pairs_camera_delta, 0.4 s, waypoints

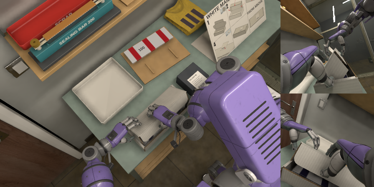R 66 118 1104, -23 28 93, -68 -73 5, 54, tips 15 12 124, 21 80 126, 4 82 125, -12 80 121. L -22 167 1119, 68 -4 73, -33 88 35, 61, tips 15 -9 122, 21 -85 125, 4 -85 125, -12 -85 122. Base. Camera 1199, -8 -40 -92

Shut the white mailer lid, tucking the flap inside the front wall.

R: position x=-1 y=+0 z=+0 grip=-15 thumb thumb_x=+0 thumb_y=+5 thumb_z=+0 index index_x=+0 index_y=+0 index_z=+0 middle middle_x=+0 middle_y=+0 middle_z=+0 ring ring_x=+0 ring_y=-2 ring_z=+0 | L: position x=-1 y=+0 z=+0 grip=+12 thumb thumb_x=+1 thumb_y=+12 thumb_z=+0 index index_x=+0 index_y=+1 index_z=+0 middle middle_x=+0 middle_y=+0 middle_z=+0 ring ring_x=+0 ring_y=+0 ring_z=+0 | base forward=+0 left=+0 turn_left=+0.0
